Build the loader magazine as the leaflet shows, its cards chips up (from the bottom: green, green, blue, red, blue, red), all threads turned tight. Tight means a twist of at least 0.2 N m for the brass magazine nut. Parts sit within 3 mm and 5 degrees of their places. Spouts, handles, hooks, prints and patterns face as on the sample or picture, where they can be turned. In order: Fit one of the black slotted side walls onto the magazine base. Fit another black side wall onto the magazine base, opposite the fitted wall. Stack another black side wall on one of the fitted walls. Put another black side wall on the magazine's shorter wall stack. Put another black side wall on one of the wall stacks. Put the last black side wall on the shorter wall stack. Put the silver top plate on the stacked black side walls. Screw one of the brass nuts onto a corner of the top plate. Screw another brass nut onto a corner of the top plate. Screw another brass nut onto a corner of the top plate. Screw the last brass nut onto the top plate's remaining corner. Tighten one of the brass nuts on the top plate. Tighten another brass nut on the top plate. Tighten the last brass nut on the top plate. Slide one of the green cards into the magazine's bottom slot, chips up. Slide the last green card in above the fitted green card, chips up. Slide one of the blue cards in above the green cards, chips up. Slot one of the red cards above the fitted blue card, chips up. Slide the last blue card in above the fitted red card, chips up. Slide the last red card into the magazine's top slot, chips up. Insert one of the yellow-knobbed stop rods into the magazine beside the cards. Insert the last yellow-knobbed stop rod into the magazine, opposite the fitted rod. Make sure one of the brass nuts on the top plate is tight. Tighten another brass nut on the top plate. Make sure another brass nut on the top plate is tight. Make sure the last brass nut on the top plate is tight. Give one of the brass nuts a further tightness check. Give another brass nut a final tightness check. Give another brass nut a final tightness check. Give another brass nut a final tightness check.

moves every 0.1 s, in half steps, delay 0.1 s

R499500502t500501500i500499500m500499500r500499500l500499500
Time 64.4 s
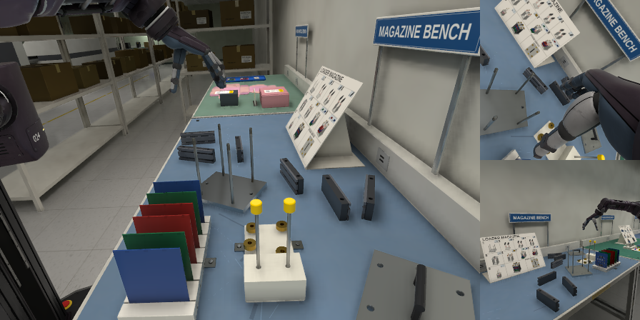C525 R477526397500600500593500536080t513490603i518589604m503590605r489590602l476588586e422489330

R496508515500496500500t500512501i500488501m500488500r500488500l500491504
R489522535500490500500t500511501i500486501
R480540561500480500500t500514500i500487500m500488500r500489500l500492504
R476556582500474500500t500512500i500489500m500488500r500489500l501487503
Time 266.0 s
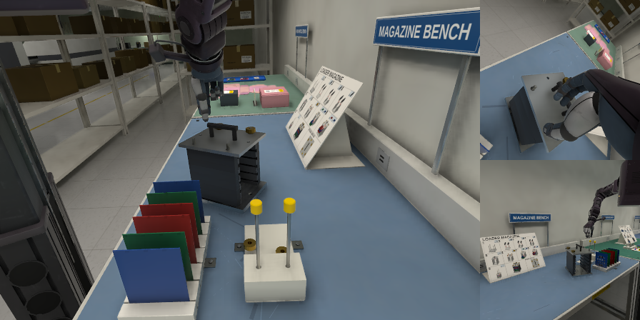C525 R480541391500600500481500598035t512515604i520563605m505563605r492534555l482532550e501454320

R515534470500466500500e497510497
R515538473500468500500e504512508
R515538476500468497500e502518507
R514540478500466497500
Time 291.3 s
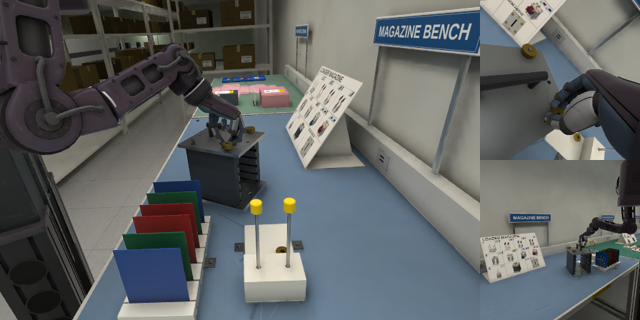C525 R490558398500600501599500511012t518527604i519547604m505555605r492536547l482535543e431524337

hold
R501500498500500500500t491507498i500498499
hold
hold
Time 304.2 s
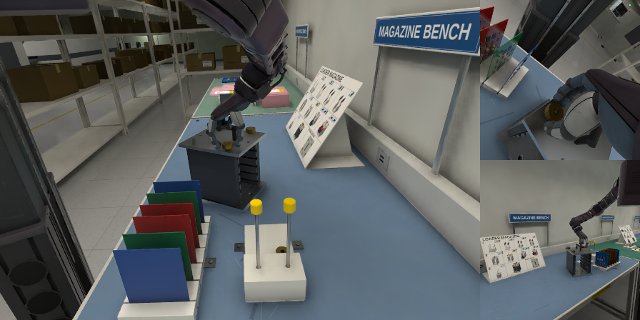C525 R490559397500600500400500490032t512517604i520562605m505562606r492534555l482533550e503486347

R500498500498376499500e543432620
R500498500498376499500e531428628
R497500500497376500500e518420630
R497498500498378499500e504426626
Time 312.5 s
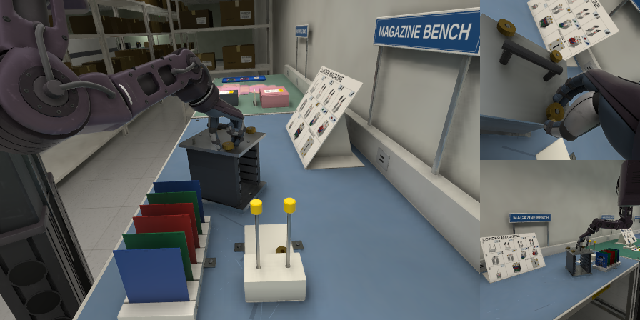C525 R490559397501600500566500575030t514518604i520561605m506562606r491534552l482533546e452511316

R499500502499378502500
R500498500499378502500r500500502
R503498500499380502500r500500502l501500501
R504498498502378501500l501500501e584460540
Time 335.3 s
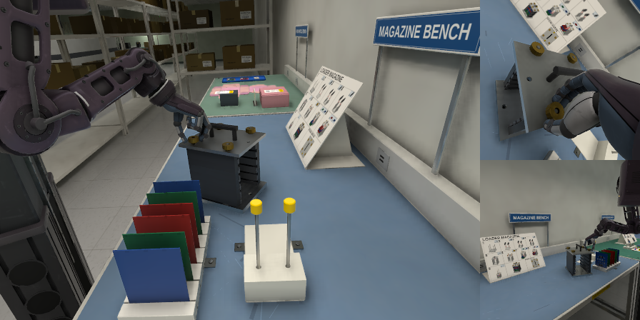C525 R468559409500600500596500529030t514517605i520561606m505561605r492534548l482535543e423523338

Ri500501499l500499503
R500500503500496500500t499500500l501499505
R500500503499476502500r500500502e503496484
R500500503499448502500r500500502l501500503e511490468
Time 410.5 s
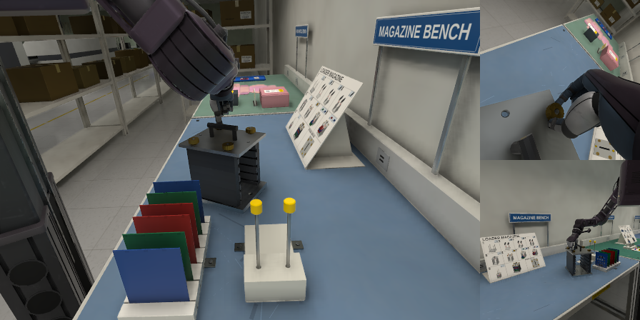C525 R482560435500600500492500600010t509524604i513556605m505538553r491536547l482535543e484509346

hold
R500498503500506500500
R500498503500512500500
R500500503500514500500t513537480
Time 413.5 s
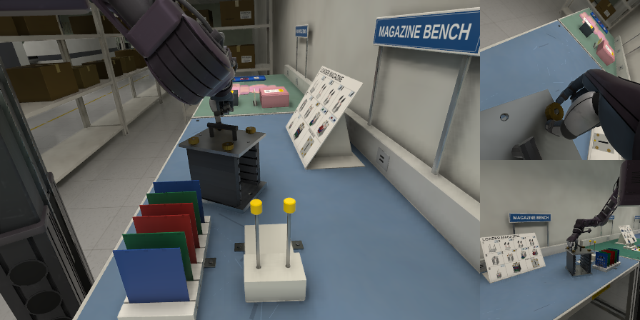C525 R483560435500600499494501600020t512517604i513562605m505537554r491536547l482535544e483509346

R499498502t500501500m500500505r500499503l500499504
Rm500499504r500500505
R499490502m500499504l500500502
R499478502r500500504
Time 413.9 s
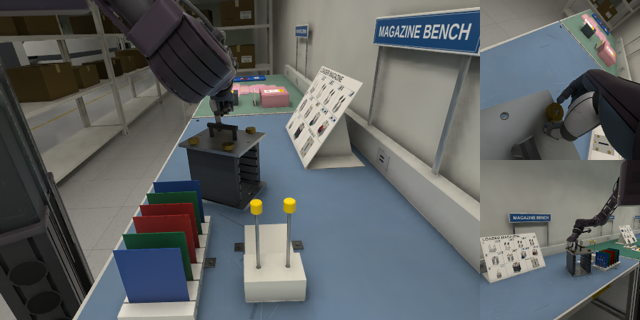C525 R483560435500600499494501600021t512516604i513563605m505537560r491534553l481533548e484509346

R499466502r500500502l501500501
R499464502
R497472500
R496484502l500500501
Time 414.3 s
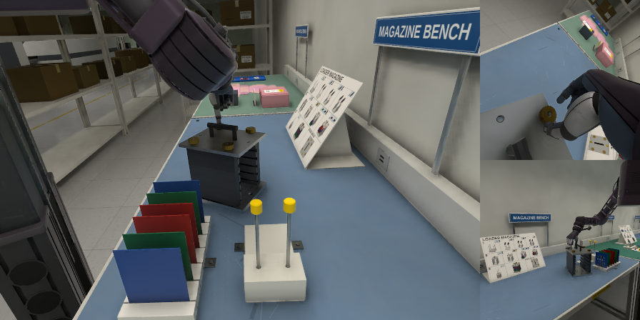C525 R483554435500600499494501600020t512516604i513563605m505537562r492534556l482533549e485508346

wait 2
R499500502l500499501
hold
Rt500497501i500504501m500500504
Rt500489501i501511501m499502517
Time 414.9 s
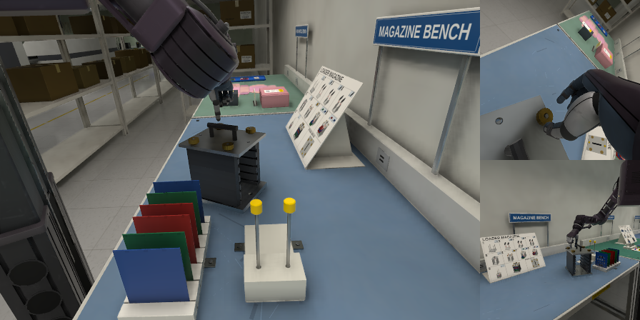C525 R482552435500600499494501600020t512516604i513563605m505536562r492534556l482533550e485507346

Rt500480500i503518500m498519535
Rt501478498i506521498m500546537
Rt501483498i504513499m500545524
Ri504508498m502534507
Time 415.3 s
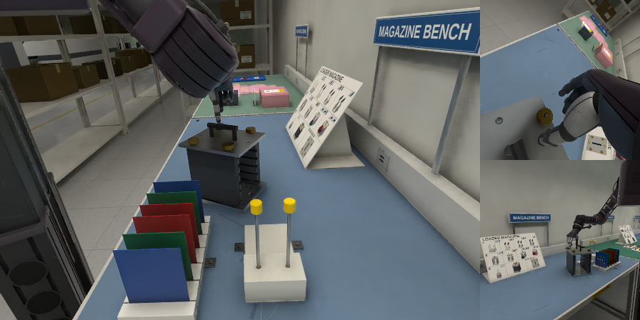C525 R483553435500600499494501600067t512495604i517584605m504566603r492534556l482533550e485507346

Rt500497499m501516500
hold
hold
hold
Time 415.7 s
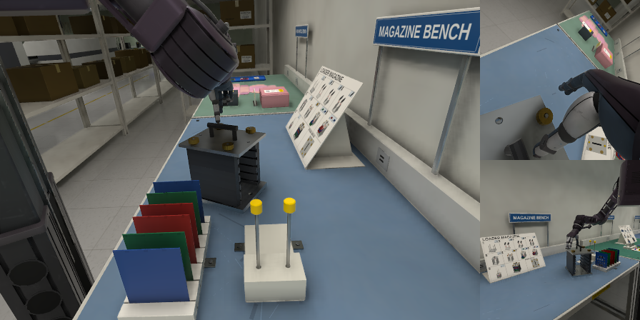C525 R483553435500600499494501600080t513490603i519586605m505590605r492534556l482533550e485507346

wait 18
R485492503t500507501i501498500m500495500
R469484503t500517501i501489500m500488500
R451476503t500516501m500488500
R443474502t500513500m500488500
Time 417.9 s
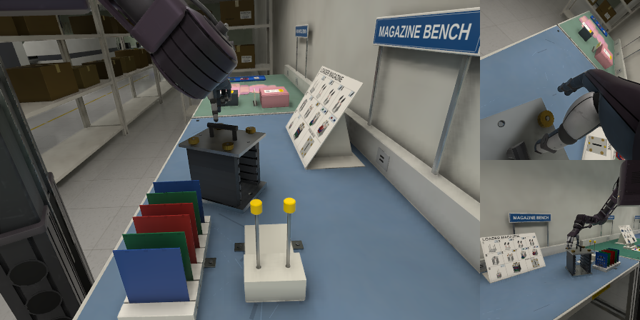C525 R479551435500600499494501600066t513501604i520578607m505582605r492534556l482533550e484508346

R448476500t500513500i500492499m500488500
R459480502t500514500i500489500m500488500
R476490501t500513500i500488500m500488500
R490496502t500510500i500488500m500488500
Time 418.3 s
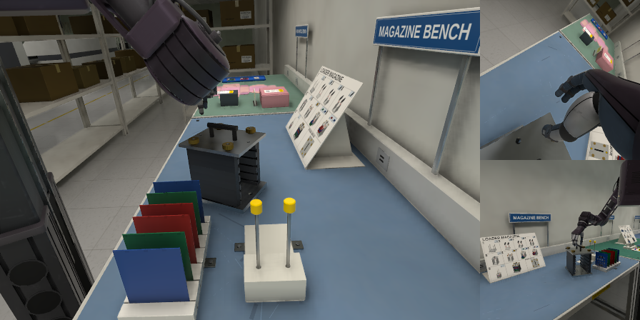C525 R470546435500600500494500600037t513517604i520567605m505567605r492534556l482533550e482510347

Rt500508500i500488500m500488500
Rt500502500i500494500m500495500
Rt500502500i500494500m500495500
Rt500502499i499497499m500498499l501500499 B500501502
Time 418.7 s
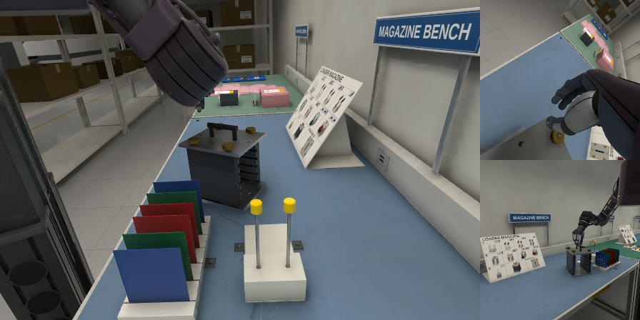C525 R470546435500600499494501600017t513525604i520555606m505555605r492534556l482533550e482510347

Rt500502500i500498500m500497500l501500500 B500503508
Rt500503499i500498499m500498499 B500507517
Rt500500501i500500501m500499500 B499511527
Rt500503499i500498499m500499499l500500499 B498515537
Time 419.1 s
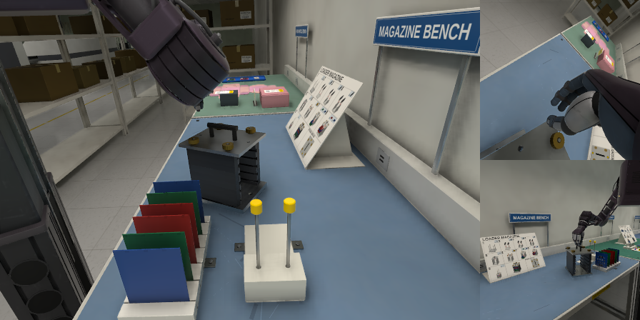C525 R468546439500600500491500600011t513527604i520552605m505552605r492534556l482533550e483510353

Rt500499500i500501500m500501500l500501500 B498518546
Rt500499500m500500501 B498521555
Ri500501501 B498524562
B497527569
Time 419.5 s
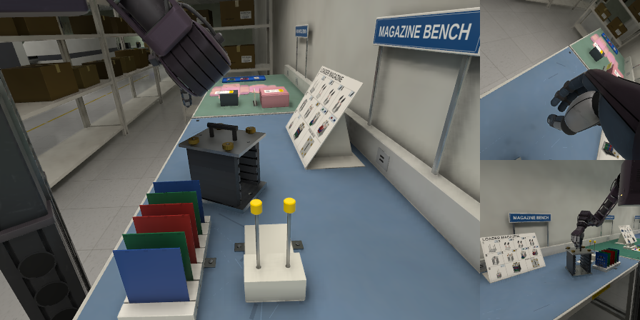C525 R456546454500600500477501597012t513527604i520552605m505552605r492534556l482533550e482510372

Rl500499500 B496529574
B496531579
B496532582
B495534585
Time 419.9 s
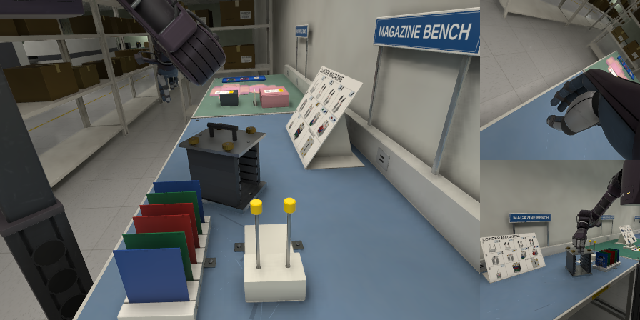C525 R433546474500600499457501590012t513527604i520552606m505552606r492534556l482533550e476510400

B495534588
B495534587
B496533585
B496533583
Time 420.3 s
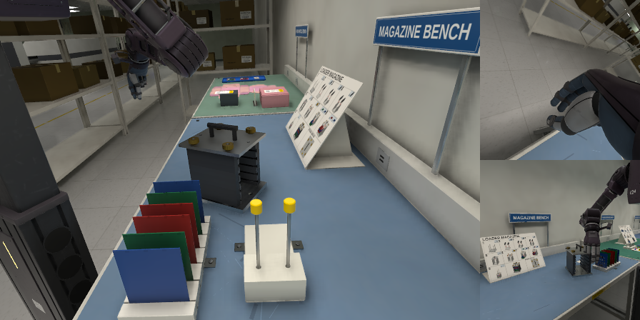C525 R402546490501600499436501577012t513527604i520552606m505552606r492534556l482532550e462510429

B496531580
B496529573
B497527569
B497524562
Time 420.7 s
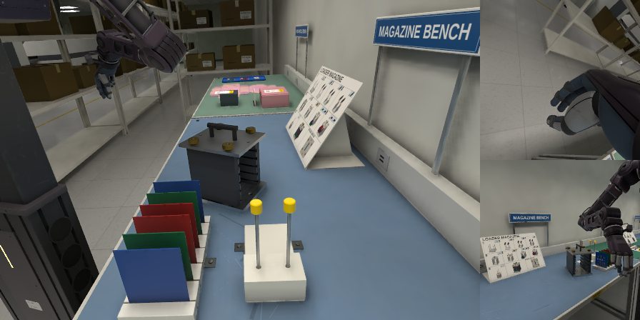C525 R371546498501600500421501561012t513527604i520552606m505552606r492534556l482532550e444510451

B498521553
B498518545
B499514536
B499510527
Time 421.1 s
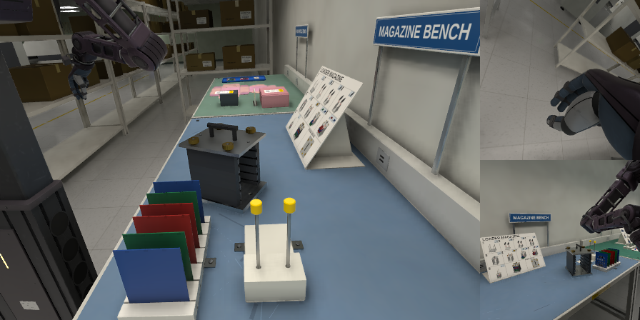C525 R350546499501600500413501549012t513527604i520552606m505552606r492534556l482532550e430510462

B500507518
hold
hold
hold
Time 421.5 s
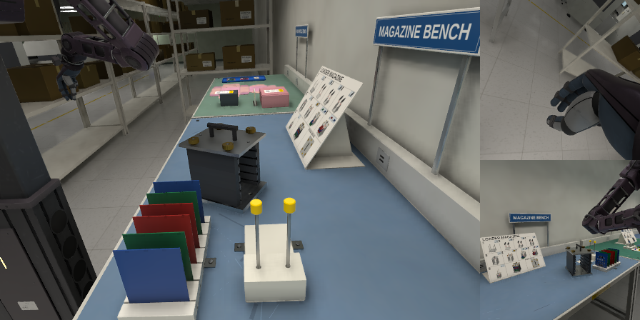C525 R344546499501600500411501545012t513527604i520552606m505552606r492534556l482532550e427510465

hold
hold
hold
R518502476498490499500
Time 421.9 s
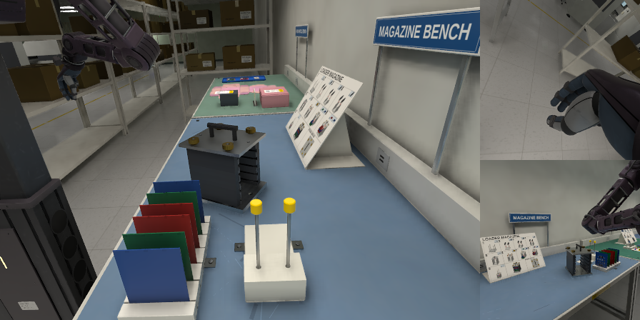C525 R345546498501600500411501545012t513527604i520552606m505552606r492534556l482532550e427510465

R543506450495478496500
R567510423493468496500
R576512410491462495500
R581512404491458495500
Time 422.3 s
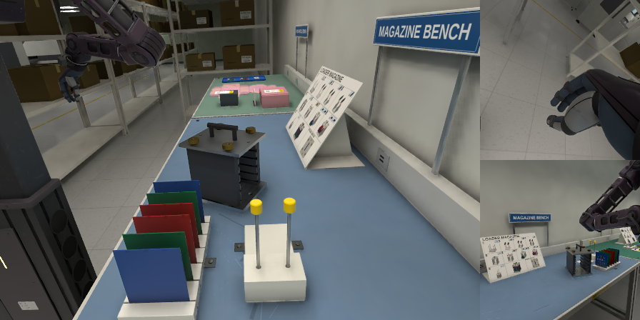C525 R354548489503600497405503532012t513527604i520552606m505552606r492534556l482532550e439504459

R581512401490456494500
R583514402490458494500
R584514401490458494500
R584514401490458494500
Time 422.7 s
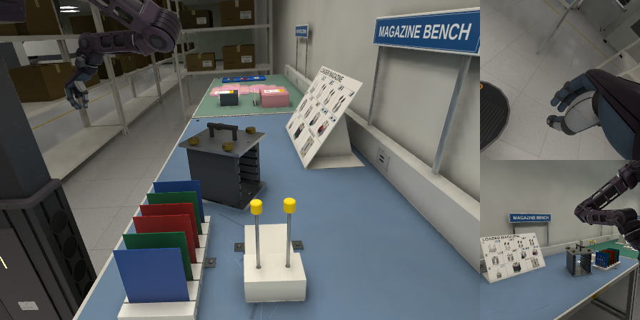C525 R370550470508599493400508504012t513527604i520552606m505552606r492534556l482532550e452493451

R584514401490456494500
R584514401490456494500
R583512402490456494500
R581512401490458494500
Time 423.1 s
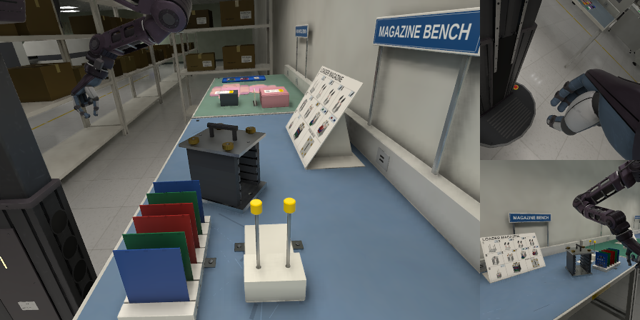C525 R386553451514599490404511476012t513527604i520552606m505552606r492534556l482532550e461482443

R583512402490458494500
R584514401490458494500
R583514402490456494500
R583514402490456494500
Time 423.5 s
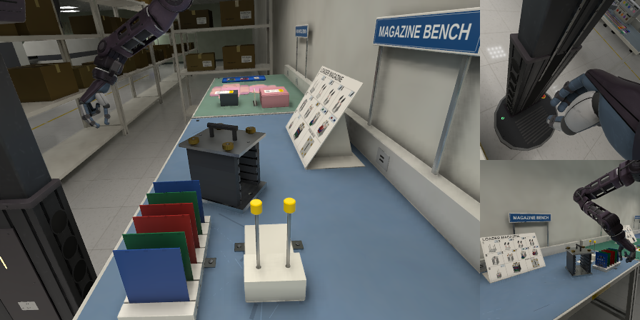C525 R403555432520597489414512450012t513527604i520552606m505552606r492534556l482532550e465472437

R581512404490458494500
R581512404491458492500
R583512402491458492500
R583512402491458492500
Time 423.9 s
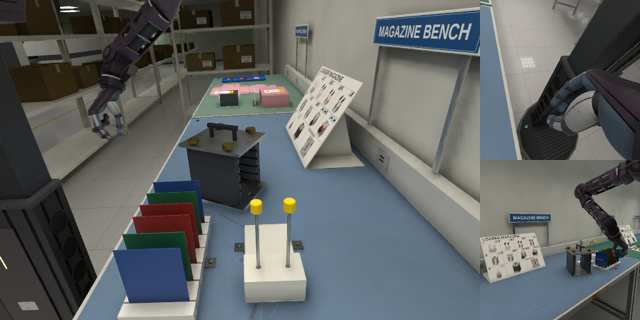C525 R419557414527596489432511427012t513527604i520552606m505552606r492534556l482532550e467466432

R584512401490458494500
R583512402490458494500
R583512402490456494500
R581512404491456495500
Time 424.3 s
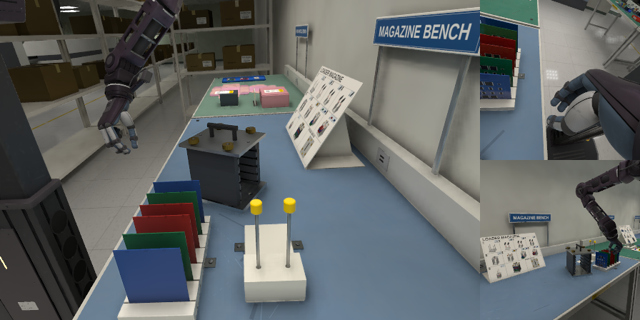C525 R436560395533594492455508411012t513527604i520552606m505552606r492534556l482532550e467465429

R581512404491458495500
R583512402490458494500
R580510405491460492500
R569510415492464494500
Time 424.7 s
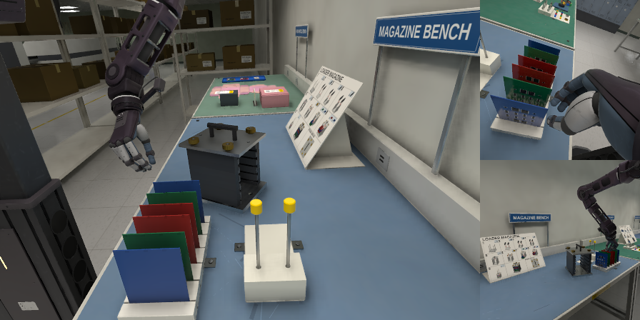C525 R452562376538592496482503402012t513527604i520552606m505552606r492534556l482532550e466469425

R555508431494472495500
R532504462495482496500
R513500485
hold
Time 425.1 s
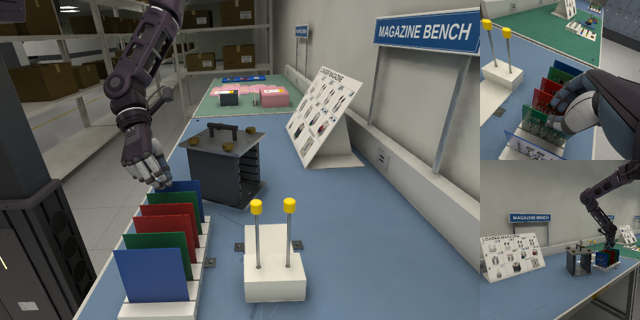C525 R462564365541591500499500400012t513527604i520552606m505552606r492534556l482532550e464473423

hold
hold
hold
hold
hold
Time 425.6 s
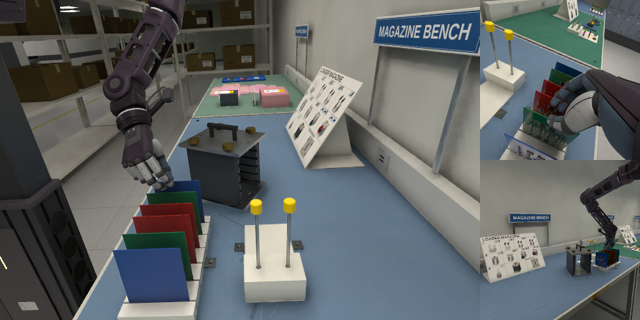C525 R462564365541591500499500400012t513527604i520552606m505552606r492534556l482532550e464473423

R498498506
hold
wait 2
R499518502
R499538502499500502500
